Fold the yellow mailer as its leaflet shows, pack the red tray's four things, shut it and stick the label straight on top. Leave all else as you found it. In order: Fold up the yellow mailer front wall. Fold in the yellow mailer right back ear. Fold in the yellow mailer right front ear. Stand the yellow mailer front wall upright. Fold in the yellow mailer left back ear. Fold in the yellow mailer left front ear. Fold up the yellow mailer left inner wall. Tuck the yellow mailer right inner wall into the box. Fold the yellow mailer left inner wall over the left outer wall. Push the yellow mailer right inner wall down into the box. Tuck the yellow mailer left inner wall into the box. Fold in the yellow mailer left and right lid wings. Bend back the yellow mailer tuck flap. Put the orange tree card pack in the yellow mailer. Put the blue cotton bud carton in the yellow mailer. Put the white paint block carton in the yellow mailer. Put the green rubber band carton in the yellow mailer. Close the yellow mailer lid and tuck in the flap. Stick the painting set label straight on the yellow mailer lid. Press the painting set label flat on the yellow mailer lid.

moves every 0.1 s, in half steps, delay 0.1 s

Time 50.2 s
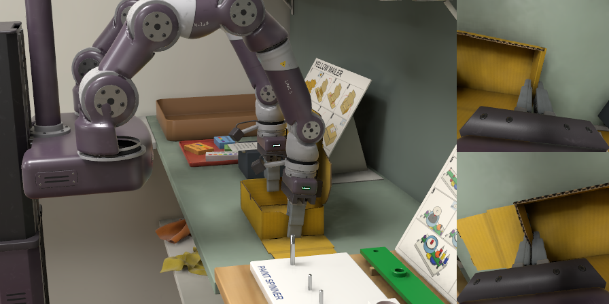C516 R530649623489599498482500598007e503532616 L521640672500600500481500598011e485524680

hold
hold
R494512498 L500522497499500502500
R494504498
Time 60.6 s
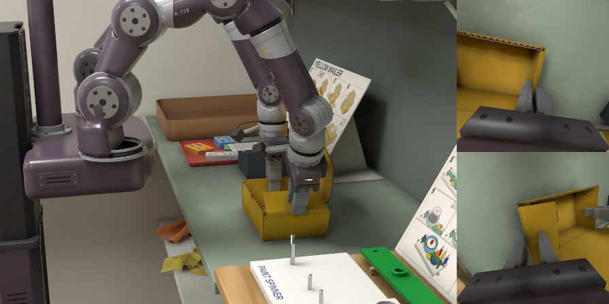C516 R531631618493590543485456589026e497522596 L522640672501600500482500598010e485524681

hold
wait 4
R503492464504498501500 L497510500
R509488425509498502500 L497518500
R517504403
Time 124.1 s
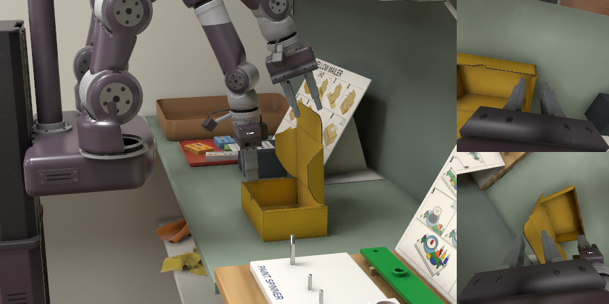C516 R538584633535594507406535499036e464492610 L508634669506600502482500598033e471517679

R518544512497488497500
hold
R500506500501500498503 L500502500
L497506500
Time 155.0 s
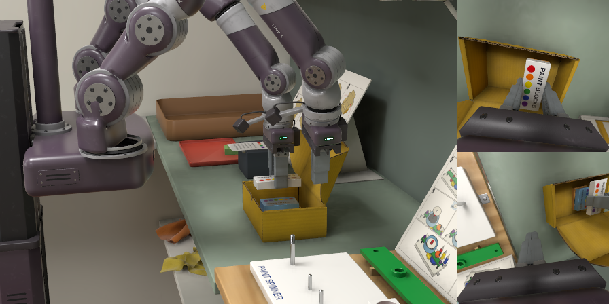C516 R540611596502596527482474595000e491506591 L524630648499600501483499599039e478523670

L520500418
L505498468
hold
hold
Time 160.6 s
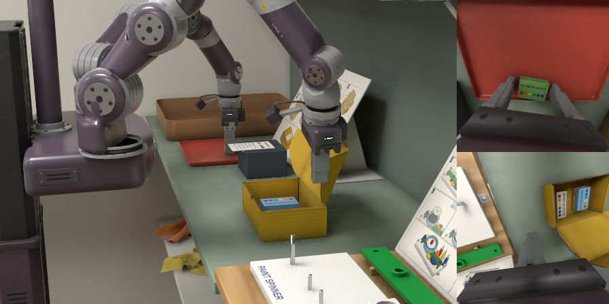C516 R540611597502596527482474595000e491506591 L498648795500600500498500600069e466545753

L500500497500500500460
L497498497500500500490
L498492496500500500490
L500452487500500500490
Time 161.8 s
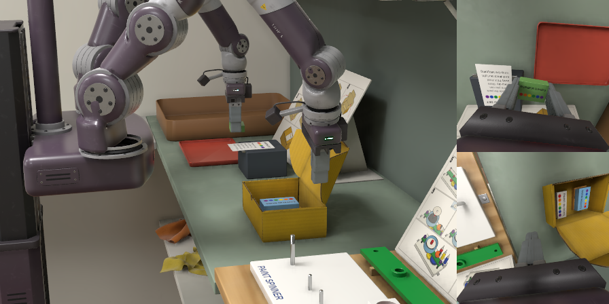C516 R540611596502596527482474595000e491506591 L502624759500600502493498600053e464518730

L518498352498490499500
L519498353497490497500
L519500356496490499500
L524504357
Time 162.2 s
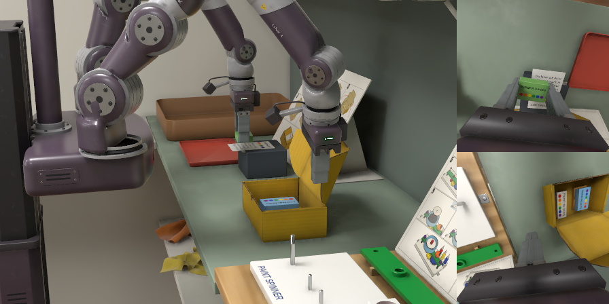C516 R540611596502596527482474595000e491506591 L506624729500600502486498599053e466512714

L527510357497496500500
L531514358
L533516359
L531516358
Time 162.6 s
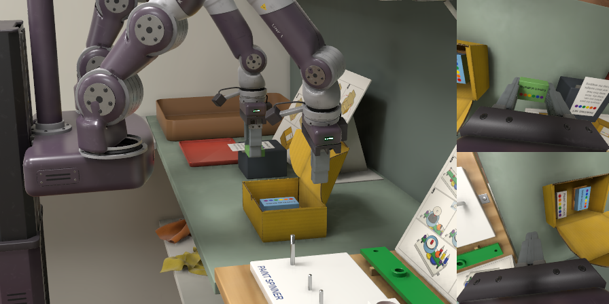C516 R540611596502596527482474595000e491506591 L512627700499600502483498599053e470513699

L529514356497500497500
L528510358
L528508358
L528506358
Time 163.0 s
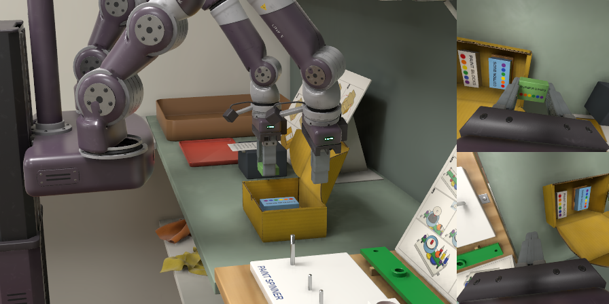C516 R540611596502596527482474595000e491506591 L519629671500600502483498599053e475518683

L531504358
L533502359
L532502366
L518500414
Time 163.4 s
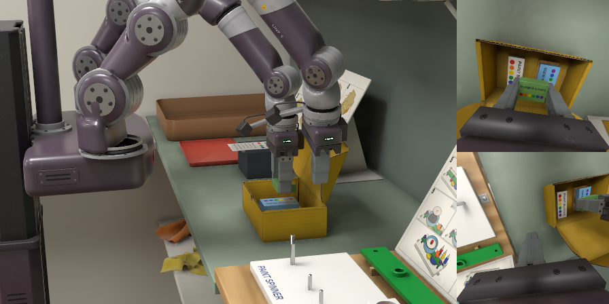C516 R540611596502596527482474595000e491506591 L525631641499600502483498599053e479526667

hold
hold
L497498503
L499502502
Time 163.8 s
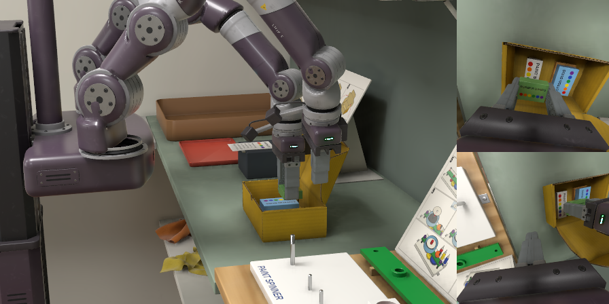C516 R540611596502596527482474595000e491506591 L527631634500600500483500599053e480530661

L502522501
L506544502
L505556504
L500554503
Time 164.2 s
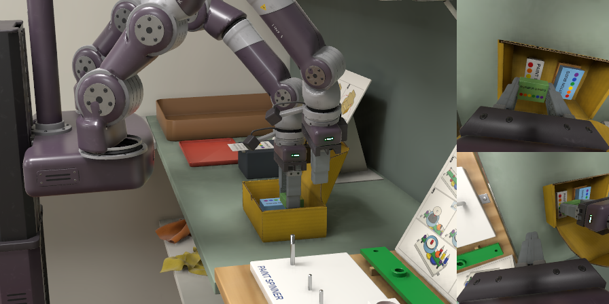C516 R540611596502596527482474595000e491506591 L528637634499600501483499599053e482534661

L497540503
L496522502500500497516
L499508502
hold
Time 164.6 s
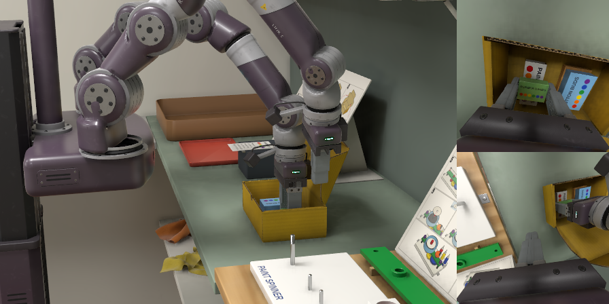C516 R540611596502596527482474595000e491506591 L528645634500600501483499599068e484540660

hold
L497490500
L494448501
L490408510
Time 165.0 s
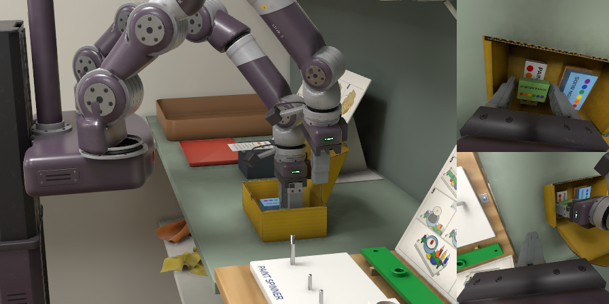C516 R540611596502596527482474595000e491506591 L528643634500600501483499599069e484539659

L479418548
L470454591499500502487
L464482620500500503500
L462488632502500501486
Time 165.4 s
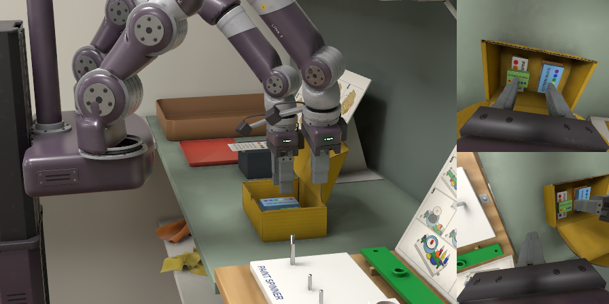C516 R540611596502596527482474595000e491506591 L524630646501600499483501599056e478526666

L465486632502500501500
L472482629502500501488
L488470629
R506498502500504497500 L505458623503496500496
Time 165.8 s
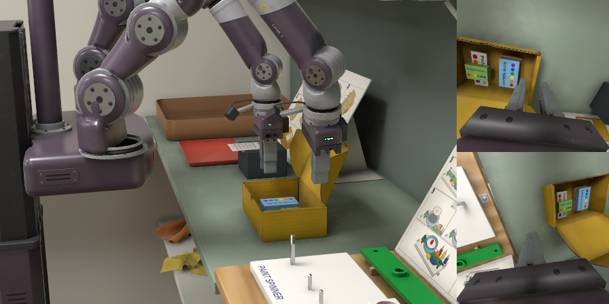C516 R540611596502596527482474595000e491506590 L519627673501600499483501599030e474517681

R553500515493524489500 L535454606499488494500
R602502527487544481518 L565458581499480486500
R623504536486554479500 L595464557498470477500
R614502544488550477531 L615468539494462472506
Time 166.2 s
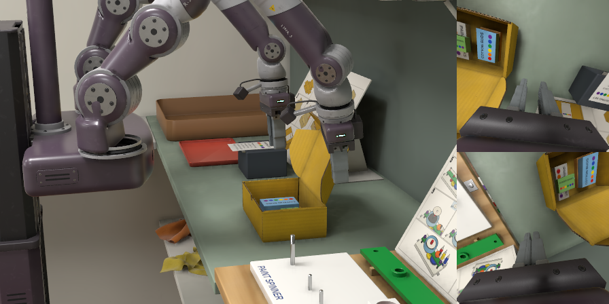C516 R554611600515597520501480598018e494508593 L529618692508600498473504596026e473513693

R572500564491534482500 L617470521494462469500
R529498585496516489505 L607472505496466471505
R500500598 L574484470498478480500
R489500596500502497505 L544492433498488490509
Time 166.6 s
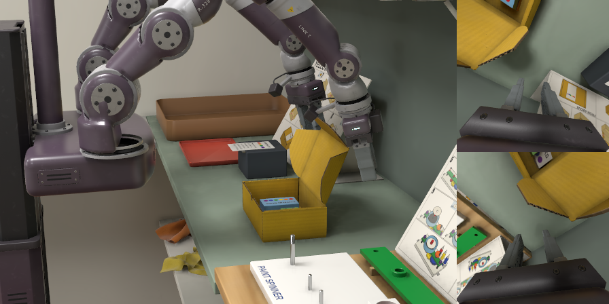C516 R567612614527596511519484597041e499512603 L552613695526596498452515586037e478517696

R491500562 L529500410
L524502411500500497500
L512502440
R498498499 L505500475
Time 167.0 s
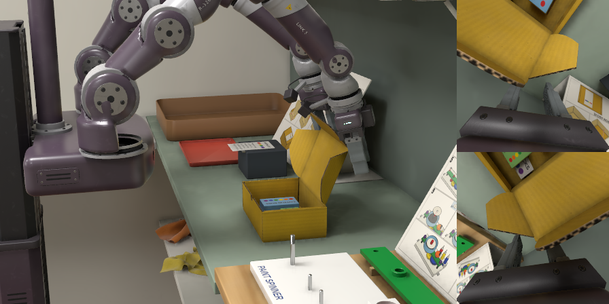C516 R566613625527596510520484597046e498512610 L558613678528596499450516585046e482521687

hold
hold
hold
hold
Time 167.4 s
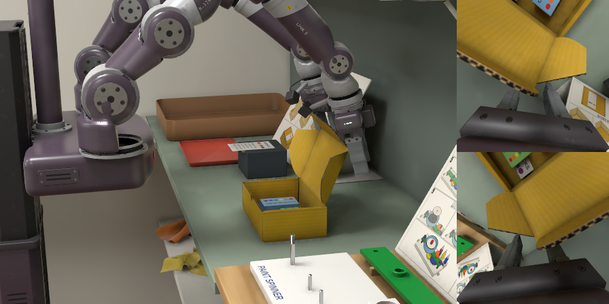C516 R566613625527596510520484597046e498512610 L558613677529596499450516585046e482522686

hold
R499498502
hold
hold
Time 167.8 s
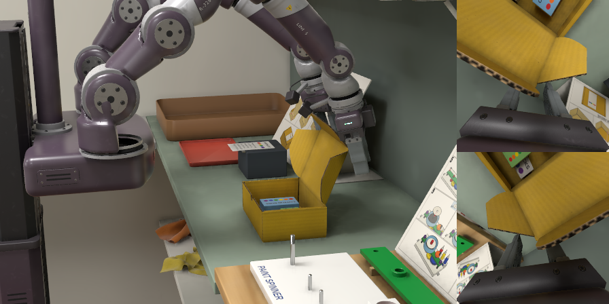C516 R566613625527596511520484597046e498512610 L558613677529596499450516585046e482522686

hold
R462490500501498508500 L464490491496500505500
R426482496503496515500 L428482480493502512500
R407474497505496517500 L409476475492502516500
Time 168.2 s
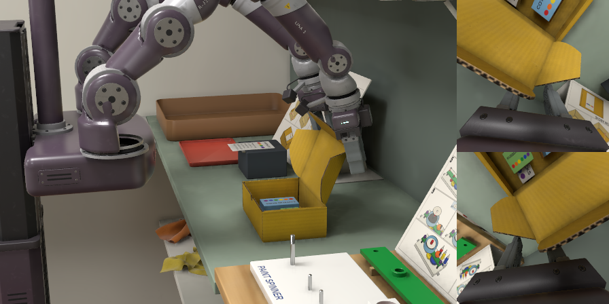C516 R561612625524597511519484597046e497511610 L554612676527596497450517585046e481520686

R409476498503496518500 L411478476492502516500
R425484506505496517500 L428484475493502512500
R446494515504498511500 L449492471492504509500
R462502528505498507500 L469500465493504505500
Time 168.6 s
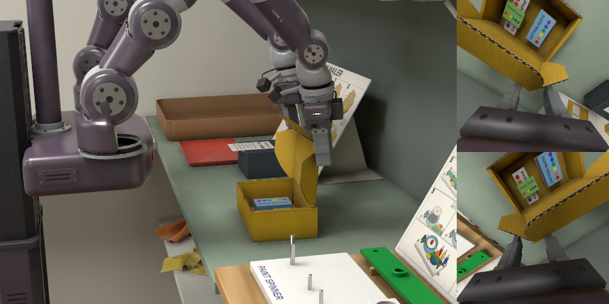C516 R545608625513598515519483597046e489504609 L538608670518598491450517585046e473512685

R466506532507494501500 L478506461493504499500
R457518521514490499500 L468518466488508496500
R444530509520484498500 L451530475481516492500
R441544503524480499500 L448540478478520489500
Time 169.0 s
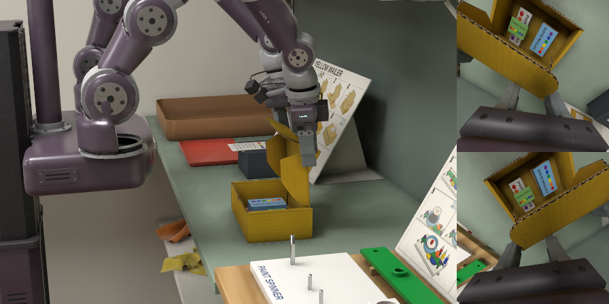C516 R537610628512597521513478597048e486502609 L531610665518597485455522586048e469510684

R448548501524478499500 L454544481479522491500
R456552503520476501500 L458552482482524493500
R465548502516476500500 L466550485484524495500
R479532501512484502500 L478532492488518498500
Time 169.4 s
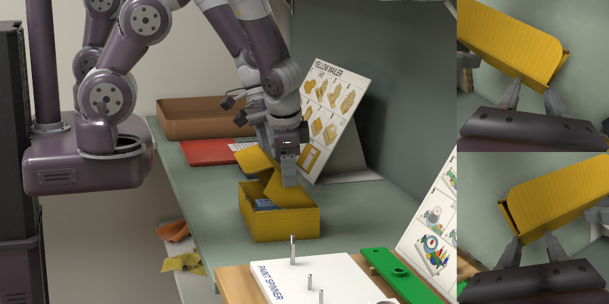C516 R527619627509594534497466594048e489504605 L521620662520594471470534589048e466512687

R490510497 L492514504493504502500
R495500496 L520512516493472515500
L544520525490442528505
L555528524490436531500
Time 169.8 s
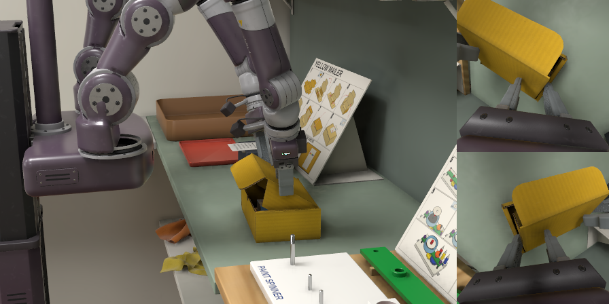C516 R525622626506592538493463593047e492507603 L523624664517593467460537584047e468515688

L551532523493444525504
L534534515496466515500
R497496503497498500500 L519534508
R506476505480484502500 L507520504
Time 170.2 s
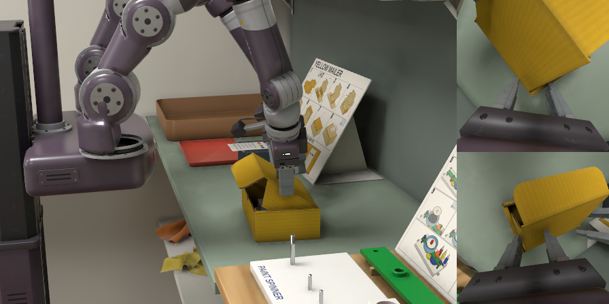C516 R526622626506592538493462592046e492507602 L532631668512594468430531565055e480523690

R516452505463470504500
R523444506456460503500
R513452506463446498500
R498460506474430494509 L500512503500500497500
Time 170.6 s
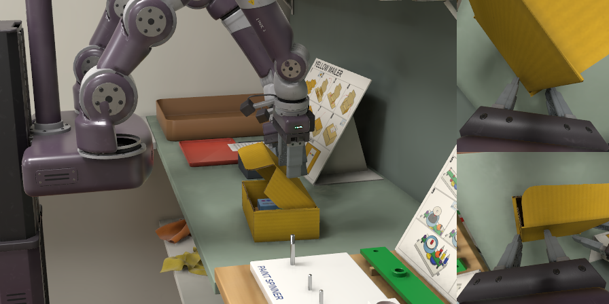C516 R528613627499599516472484595046e488503609 L532631668512594468430531564055e481524690

R487468507482420493500
R482474509489416494511
R478480511491414495500
R477488512491414498511
